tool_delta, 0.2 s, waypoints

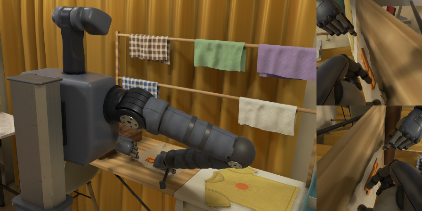R 68 650 1225, 43 65 63, -83 0 55, 19, tips 15 23 124, 16 70 125, 6 43 74, -10 40 66, -22 39 60. L -98 649 1359, 44 65 62, -82 0 58, 19, tips 15 -23 125, 15 -71 125, 6 -44 74, -10 -40 66, -22 -39 60. Base. Camera 680, 1 28 96, 100 -4 0

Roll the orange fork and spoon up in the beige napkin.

R500500501500500500499t500500500i500500500m500500500r499500500l500500500 L501500501500500500500t500500500i500500500m500500500r500500500l500500500 B500500500
